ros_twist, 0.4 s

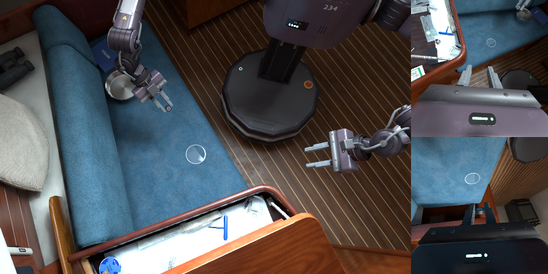R 419 -395 745, 28 61 -74, -84 53 11, 21. L 518 94 888, 17 -65 -74, -97 -26 0, 36. Camera 795 -142 1760, -28 -8 -96, -26 97 -1

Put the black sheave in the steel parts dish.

right_twist: {linear: {x: -0.112, y: -0.194, z: -0.063}, angular: {x: -0.21, y: 0.12, z: -0.68}}
right_gripper: {position: 0.017}
left_twist: {linear: {x: 0.000, y: 0.000, z: 0.000}, angular: {x: 0.00, y: 0.00, z: 0.00}}
left_gripper: {position: 0.036}
